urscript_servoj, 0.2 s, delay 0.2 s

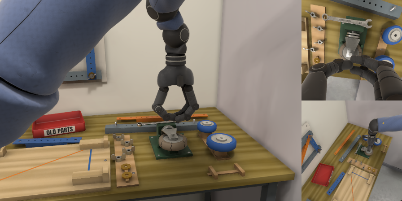R joints 14 136 -33 120 -55 31 -156, 404 -714 122, 0 0 -100, -6 -100 0, 0, tips 0 -8 157, 15 5 159, -15 6 159. Torso joints 467. Base. Camera -316 -415 434, 91 -28 -30, -30 -96 -2
servoj([0.2434, 2.3774, -0.5706, 2.1008, -0.9624, 0.5448, -2.7181])
rq_move(255)
set_thumb([0.000, -0.008, 0.157])
set_index([0.015, 0.005, 0.159])
set_middle([-0.015, 0.006, 0.159])
set_torso([0.467])
set_base([0.000, 0.000, 0.0000])

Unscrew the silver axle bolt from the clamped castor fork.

servoj([0.2422, 2.3791, -0.5697, 2.0960, -0.9647, 0.5484, -2.7153])
set_middle([-0.015, 0.005, 0.159])
set_base([0.000, 0.000, 0.0002])
